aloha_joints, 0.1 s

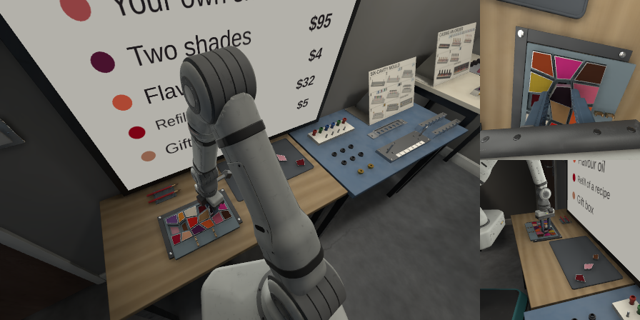R joints -26 37 128 0 15 -98, 421 177 42, 0 0 -100, -82 -57 0, 34. Torso joints 484. Base. Camera 1 137 774, 66 -11 -74, -17 -99 0
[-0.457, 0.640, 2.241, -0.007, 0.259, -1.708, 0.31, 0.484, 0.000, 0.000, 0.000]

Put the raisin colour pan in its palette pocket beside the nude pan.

[-0.457, 0.644, 2.241, -0.007, 0.256, -1.706, 0.00, 0.484, 0.000, 0.000, 0.000]
